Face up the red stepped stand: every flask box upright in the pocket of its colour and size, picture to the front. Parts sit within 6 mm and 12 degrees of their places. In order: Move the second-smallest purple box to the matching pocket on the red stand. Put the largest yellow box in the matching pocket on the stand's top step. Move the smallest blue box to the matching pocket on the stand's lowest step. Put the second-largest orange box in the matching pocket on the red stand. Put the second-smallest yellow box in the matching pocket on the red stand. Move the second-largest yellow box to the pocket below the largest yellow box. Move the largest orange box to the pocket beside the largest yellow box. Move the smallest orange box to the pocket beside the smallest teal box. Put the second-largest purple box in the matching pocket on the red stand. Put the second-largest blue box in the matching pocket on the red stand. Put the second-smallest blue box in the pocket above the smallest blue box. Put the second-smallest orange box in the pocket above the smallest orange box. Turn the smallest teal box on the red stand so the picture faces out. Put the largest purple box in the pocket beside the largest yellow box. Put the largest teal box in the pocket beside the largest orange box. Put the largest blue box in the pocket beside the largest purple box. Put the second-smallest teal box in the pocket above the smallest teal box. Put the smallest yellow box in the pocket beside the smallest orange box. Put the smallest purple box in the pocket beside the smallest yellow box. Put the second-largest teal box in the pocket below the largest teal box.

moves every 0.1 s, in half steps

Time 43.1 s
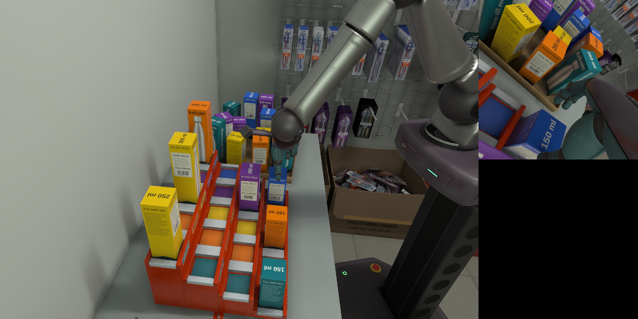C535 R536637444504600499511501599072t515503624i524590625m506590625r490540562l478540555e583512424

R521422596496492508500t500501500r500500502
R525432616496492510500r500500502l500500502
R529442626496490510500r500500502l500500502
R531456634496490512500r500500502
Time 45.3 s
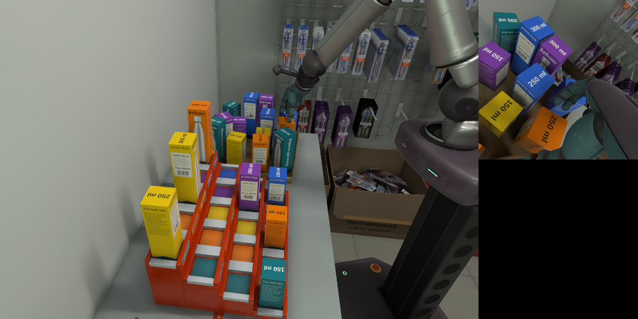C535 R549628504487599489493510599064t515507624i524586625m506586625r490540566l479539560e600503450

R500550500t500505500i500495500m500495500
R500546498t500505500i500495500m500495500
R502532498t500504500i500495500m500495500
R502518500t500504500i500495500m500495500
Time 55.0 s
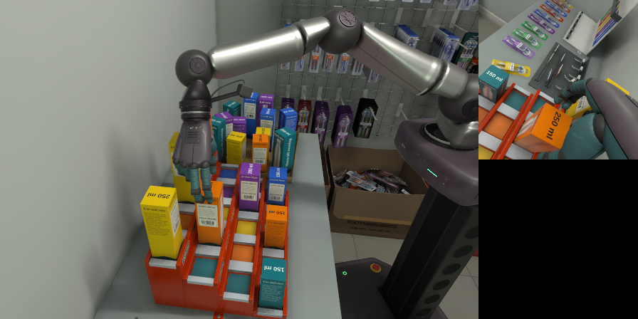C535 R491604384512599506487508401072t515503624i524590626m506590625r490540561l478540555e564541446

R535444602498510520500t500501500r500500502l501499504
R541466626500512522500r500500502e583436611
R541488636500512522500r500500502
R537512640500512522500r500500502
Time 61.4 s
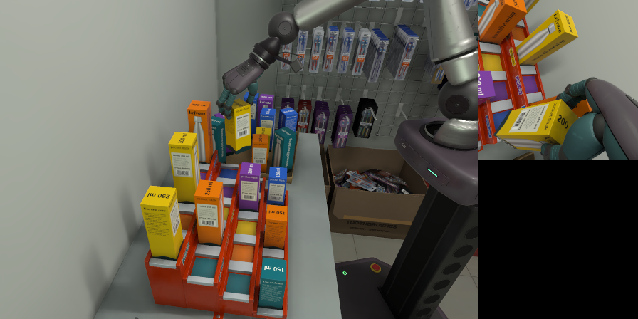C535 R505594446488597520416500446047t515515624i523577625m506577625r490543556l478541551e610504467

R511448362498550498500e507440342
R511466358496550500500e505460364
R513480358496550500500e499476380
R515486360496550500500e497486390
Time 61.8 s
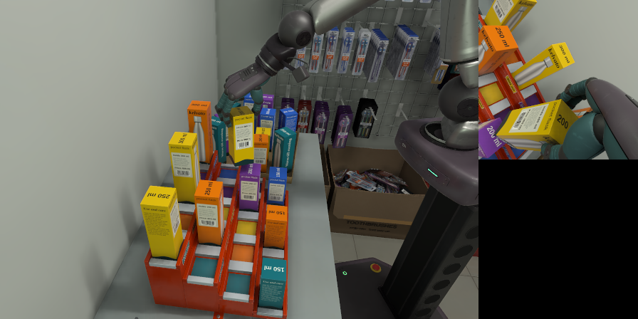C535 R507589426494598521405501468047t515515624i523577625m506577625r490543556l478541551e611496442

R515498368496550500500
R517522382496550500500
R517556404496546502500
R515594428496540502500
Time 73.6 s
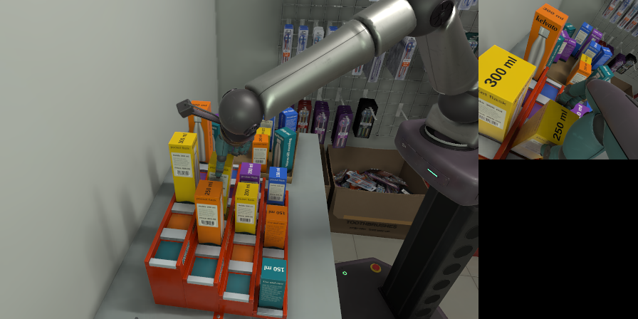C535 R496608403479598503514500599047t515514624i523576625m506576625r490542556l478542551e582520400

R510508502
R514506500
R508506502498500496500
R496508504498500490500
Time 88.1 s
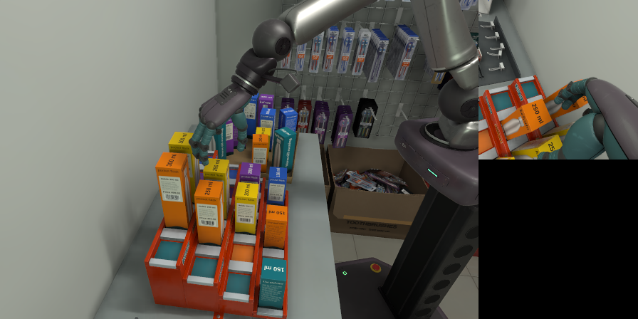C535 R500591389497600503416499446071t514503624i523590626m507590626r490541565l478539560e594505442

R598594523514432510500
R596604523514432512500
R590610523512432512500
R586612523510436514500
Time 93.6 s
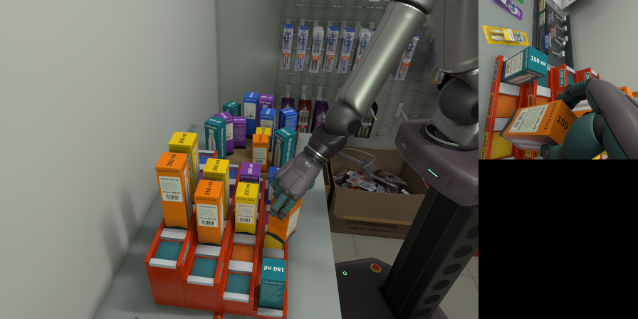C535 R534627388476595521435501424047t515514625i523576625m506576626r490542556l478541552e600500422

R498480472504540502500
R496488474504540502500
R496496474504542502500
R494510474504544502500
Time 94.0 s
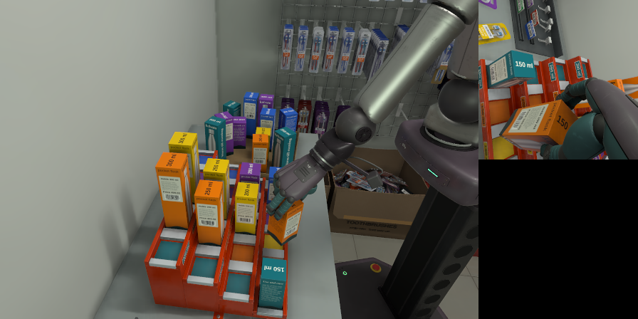C535 R534625384482594528419501441047t515514625i523576625m506576626r490542556l478541552e610500400

R488522474506548502500
R484534474506552502500
R478542472506554504500
R476548474506556506500e590698309
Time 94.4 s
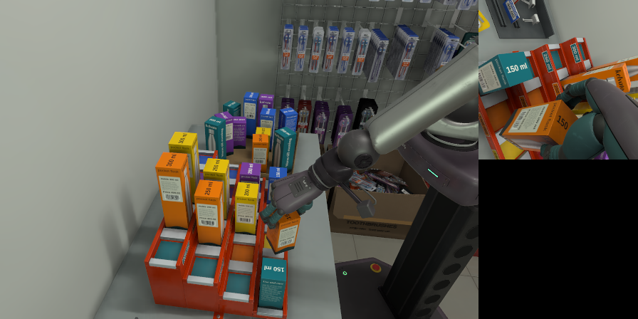C535 R532630380491593535405503468047t515514625i523576625m506576625r490542556l478541552e623517368

R476550478506556504500
R476550484506556504500
R480544490506550502500
R484536494506542502500
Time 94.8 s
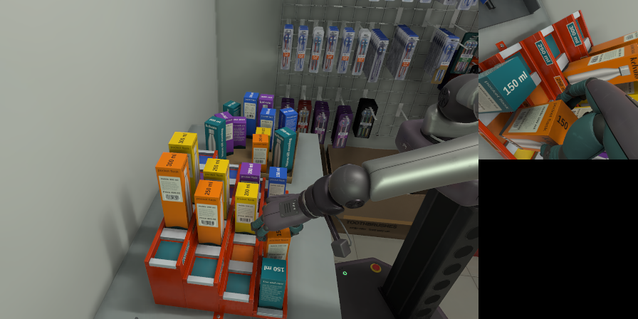C535 R528639376501592539400502499047t515514625i523576625m506576625r490542556l478541552e633550346

R490522498504528502500
hold
hold
hold
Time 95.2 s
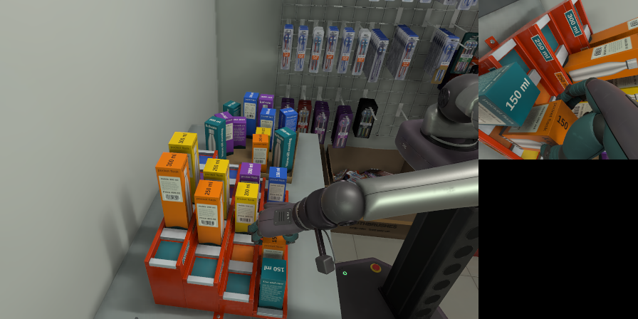C535 R527641376505591540401501511047t515514625i523576625m506576625r490542556l478541552e634561344

hold
hold
R502502502500500498500
R502506500
R502514500
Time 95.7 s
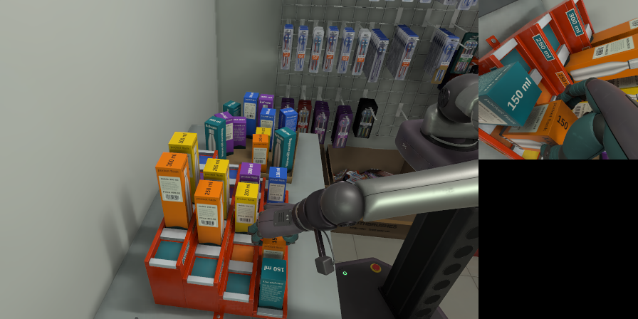C535 R527642375506591540401501511047t515514625i523576625m506576625r490542556l478541552e633561344

R502518500
R500516494
R500510490498502500500
R500506494494500500500
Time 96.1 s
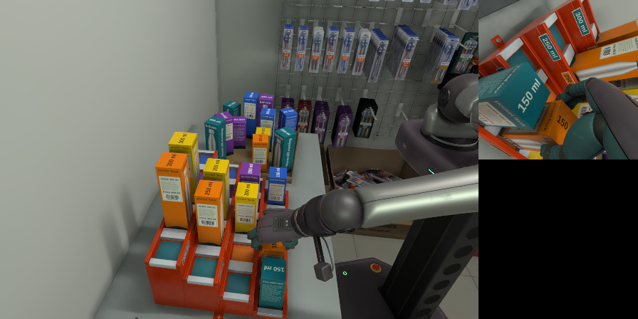C535 R527645374506591540401502512047t515514625i523576625m506576625r490542556l478541552e633563343

R502506504490500502500
R504506516486500502500
R504508520484500502500
R504506520484500502500
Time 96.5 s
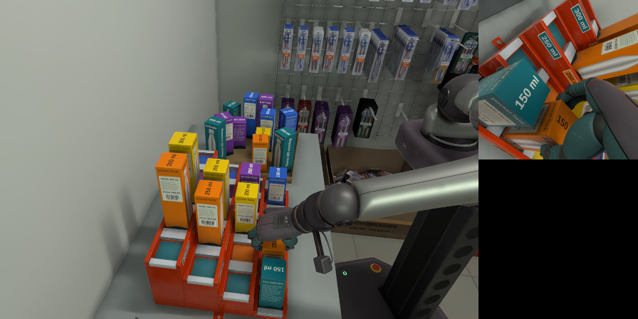C535 R527647376505594533401502511047t515514625i523576625m506576625r490542556l478541552e630559344

R504506518486500502500
hold
hold
hold
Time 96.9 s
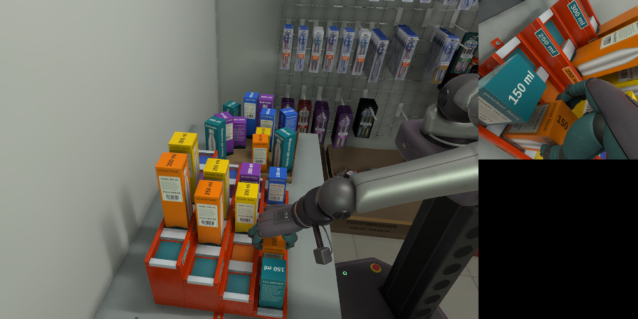C535 R527647377505596528401502511047t515514625i523576625m506575625r490542556l478541552e628553346

hold
Rt500515498i500493500m500492498r500501500l500500499
R502498504t500505500i500498500m500497500l500500499
R502496502t500499500i500501500m500501500r500499500l500500501
R504490502t500497500i500503500m500503500r500499500l500500501
R502468502t500496500i500505500m500505500
R500440506500498500500t500489500i500513500m500514500r500499502l501499503e516470506
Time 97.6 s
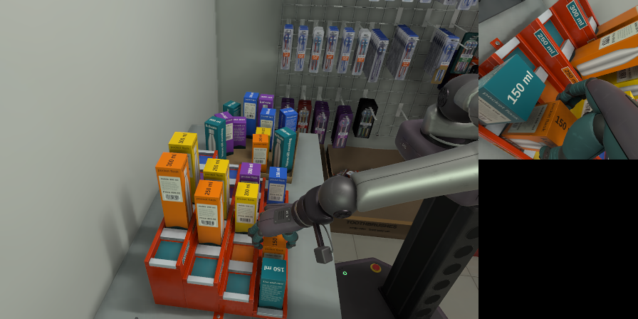C535 R527646377505596529401502511054t515510625i524579625m506579626r490542556l478541552e628552346

R496408514t500493500i500511500m500512500r500499506e516452514
R490386528m500507500l501498505e514438520
R486376550498502500500t500501500l500500503
R483380574498506500500r500500502l500500503
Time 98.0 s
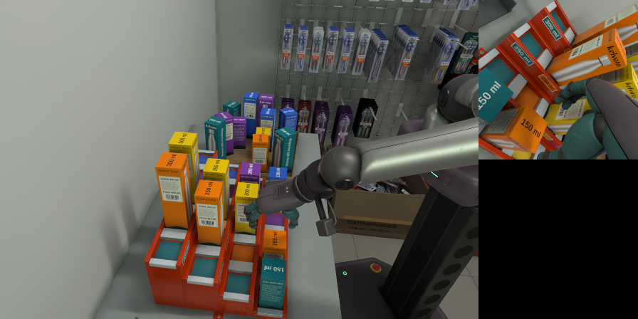C535 R526629380504596528401502511072t515503625i524590625m506590626r490541562l478540557e630542350

R483404602498510500500r500500502
R483432624496514502500r500500502
R481464638494518502500r500500502l501500501e438450545
R479488646494522502500r500500502
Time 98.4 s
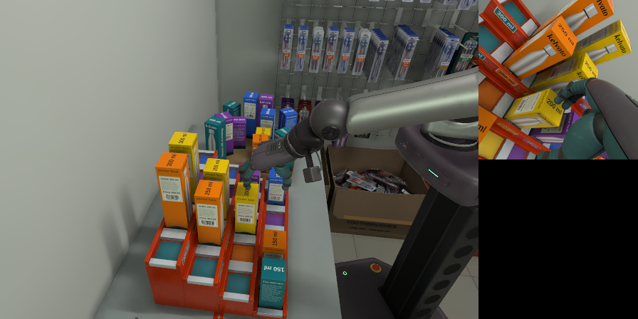C535 R522616399506596526402501518071t515504625i524590625m506590626r490541565l478540558e624530357

R477502648494526502500
R475508648492530502500l500499501
R471508648492532504500
R469506648490534506500e403500557
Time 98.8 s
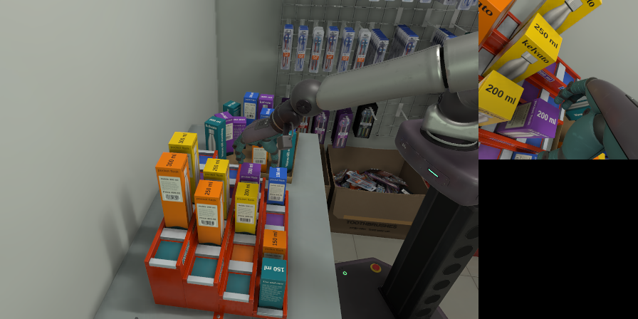C535 R518617423509598520406502533071t515504625i524590625m506590626r490541566l478539560e608526366

R467504646490536506500e405510557
R467502646490538506500e407518557
R465500646492538506500e407524561
R467500646492538508500e409530565
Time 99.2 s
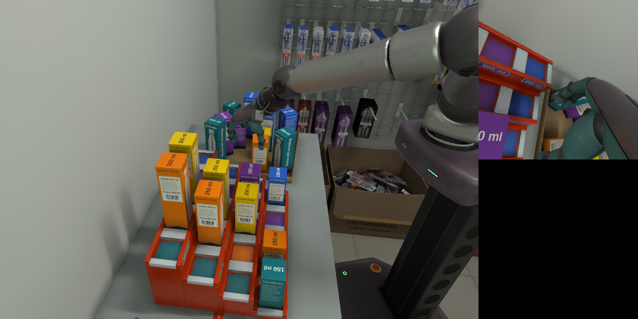C535 R511618446509599513415501552071t515504625i524590625m506590626r490541566l478539560e592528376

R467500646492540508500
R467500646492538510500
R465502646492538510500
R465504646494536510500e419550585
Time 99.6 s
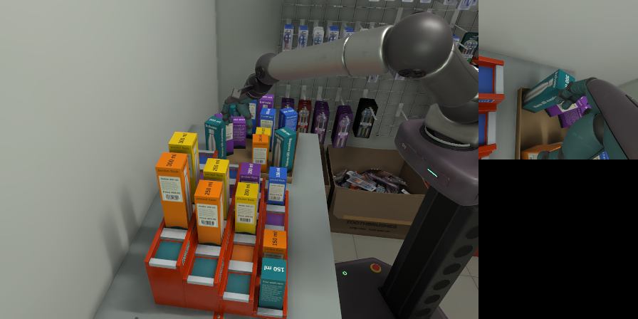C535 R505618470507600506429501570071t515504625i524590625m506590626r490541566l478539560e578534388

R465510644494534508500e423558587
R465514642496532508500e429562593
R463524638496528508500e435566601
R463532634496526508500e443568603
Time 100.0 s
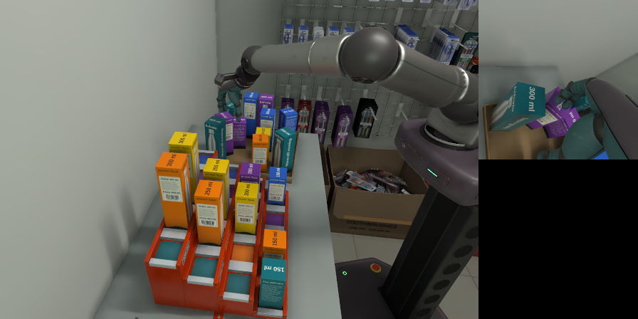C535 R498620494503600502443501582071t515504625i524590625m506590626r490541566l478539560e566544404

R467536614498522506500e453566594
R473536588498516506500e467558574
R484526552500510504500e482540546
Re492520522
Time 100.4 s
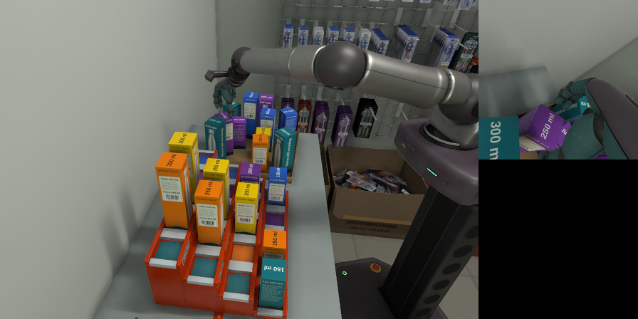C535 R493626510501600500452501588071t515504625i524590625m506590626r490541566l478539560e559553418

R498502506500502502500
hold
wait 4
R504496498
hold
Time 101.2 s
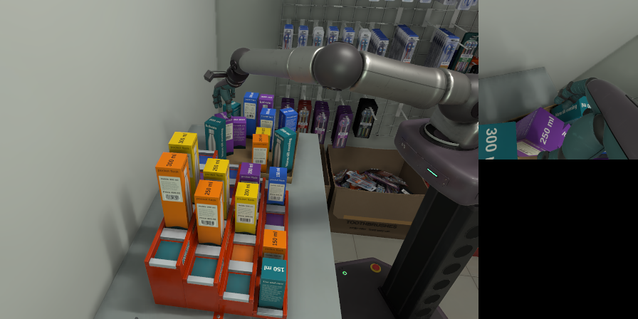C535 R492627511500600500453500588071t515504625i524590625m506590626r490541566l478539560e559554419

hold
hold
hold
R502514500t500503500i500495500m500495500
R502530500
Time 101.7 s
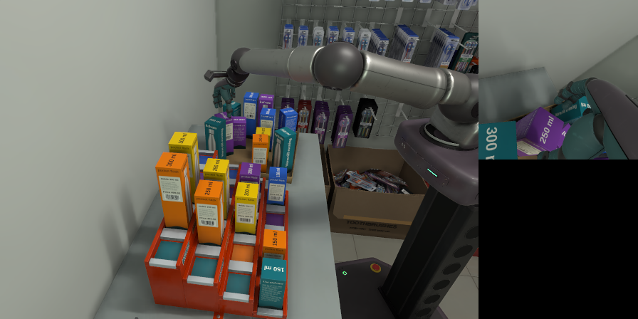C535 R492627511500600500453500588069t515505625i524589625m506589626r490541566l478539560e559554418

R502544500t500503500i500495500m500495500
R502544500t500503500i500495500m500495500
R502534500t500503500i500495500m500495500
R502522498t500503500i500495500m500494500
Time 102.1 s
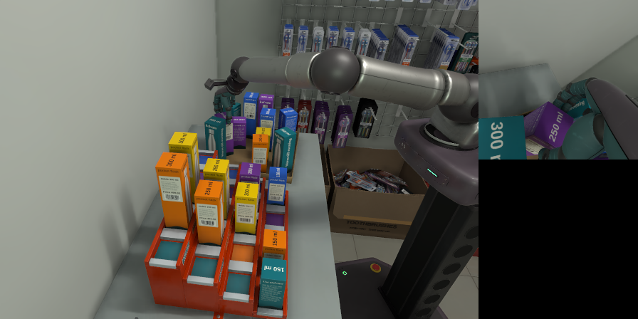C535 R492634511500600500453500588058t515508625i524582625m506582626r490541566l478539560e558557419

R502510500t500503500i500495500m500494500
Rt500503500i500495500m500494500
R502500500t500504500i500495500m500494500
Rt500499500i500495500m500499499
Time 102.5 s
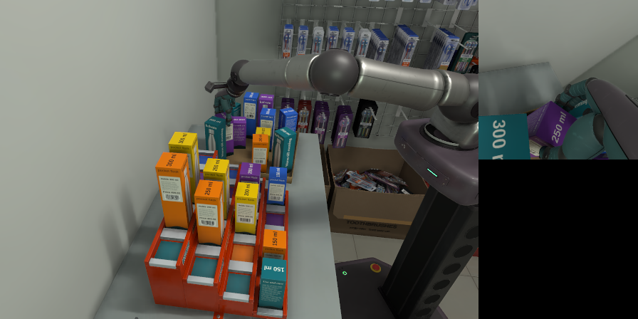C535 R492636511500600500453500588050t515510625i524575626m506575626r490541566l478539560e558558419

Rt500504500i500499500m500497499
R502496500t501513499i500496499m500494498r500500498l501501498
R502488500t501521498i499493499m500491498r500500497
R502474500t501520497r500500497l501500497e502496494
R502446500t501520497i499490498m499489497r500500497l501500497e504486492
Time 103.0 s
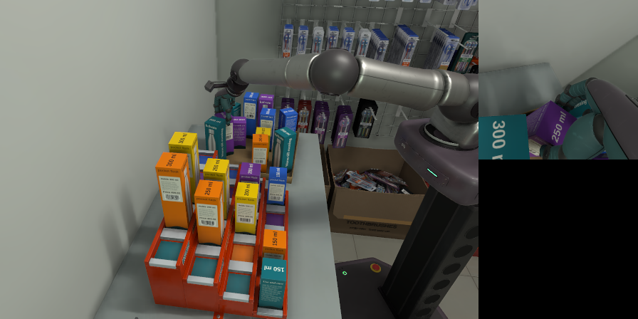C535 R492634511500600500453500588047t515513625i524575626m507575626r490541563l479540557e558557419

R502420500i499489498m499488497r500500497
R502396498r500500497l500500498
R502382500t501520497r500500497l500500498
R502374500
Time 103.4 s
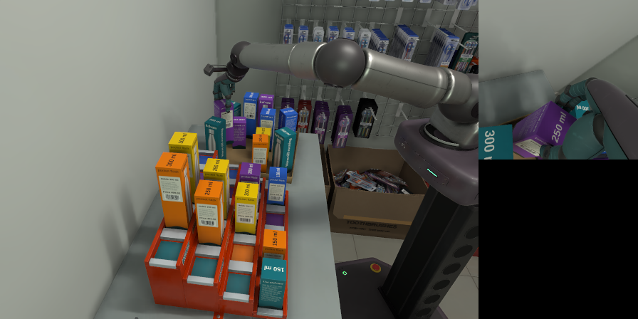C535 R492620511500600500453500588047t515512625i523575625m506574626r490540560l479540554e560551418

R502372500r500501497l500501498
R504380500e516458502
R504392500
R502416500r500501499l500501499
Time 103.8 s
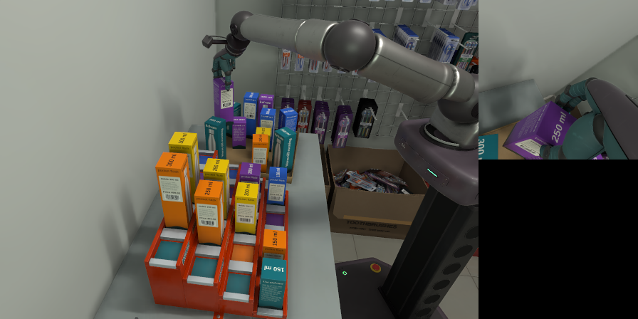C535 R492600511500600500453500588047t515512625i523575625m506574626r490541557l478541552e563542418

R502442500
R502468502
Rt500520497r499501499l500501499
R502494500
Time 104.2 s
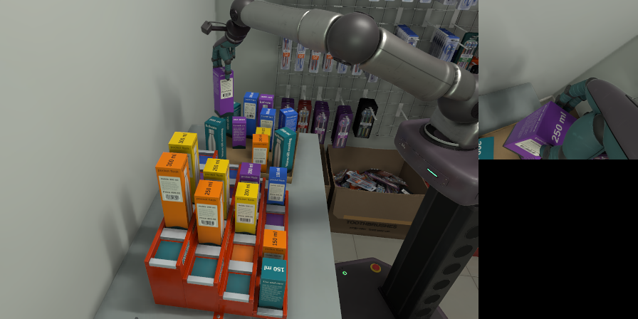C535 R492592511500600500453500588047t515512625i523575625m506574626r490542556l478542551e564540419

hold
hold
R512470492500502500500
R520444484500504500500
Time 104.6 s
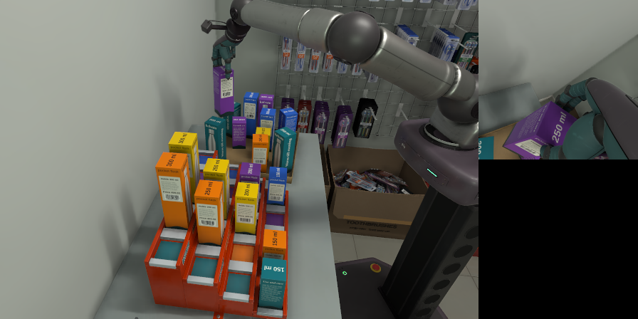C535 R493591510500600500453500588047t515512625i523574625m506574626r490542556l478542551e564539419

R528432466500510502500
R530444448500514504500e518482446
R529466422498520504500
R527482400498524504500
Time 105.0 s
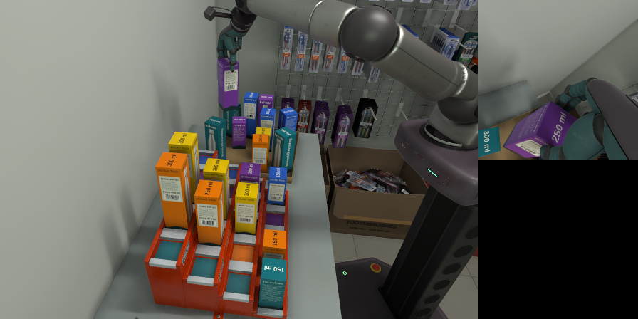C535 R497582501498600499461500592047t515512625i523574625m506574626r490542556l478542551e568535411

R525496380498530504500
R525506368498532506500e531528384
R521512360498534506500e535540384
R517514358498534506500e537546390
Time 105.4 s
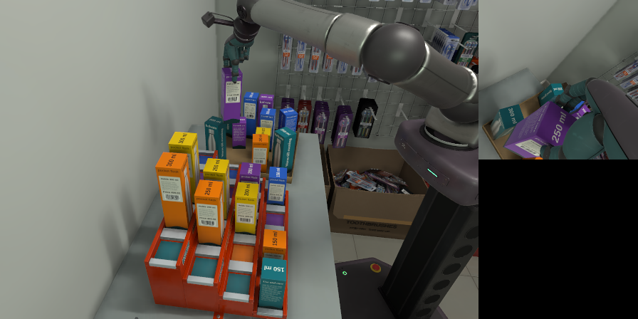C535 R501583479494600499479500598047t515512625i523574625m506574626r490542556l478542551e573538392

R513516356500534506500e539548400
R509520356500532506500e541550408
R505526356500530506500e539554418
R503534360498526504500e539554428
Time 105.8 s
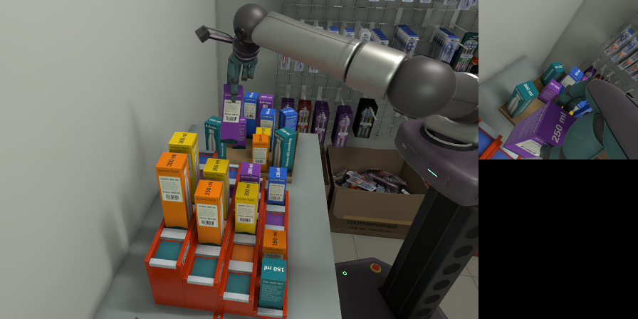C535 R502587455490600501497499600047t515512625i523574625m506574626r490542556l478542551e580547376

R499544366498522504500
R495554372498520504500
R489566386500514502500
R487570402500510502500
